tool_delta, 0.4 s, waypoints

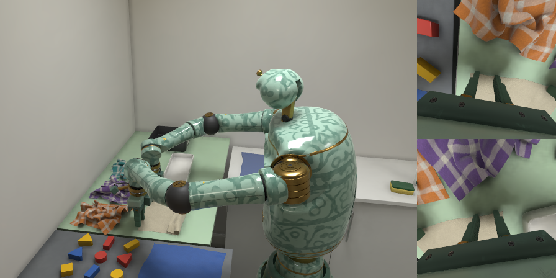R -205 841 1311, 0 100 0, 14 0 99, 31. L -228 836 1136, -1 100 0, 15 0 99, 31. Base. Camera 857, 1 40 91, 100 -3 0

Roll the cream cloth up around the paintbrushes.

R500500505 L500500503 B500500500
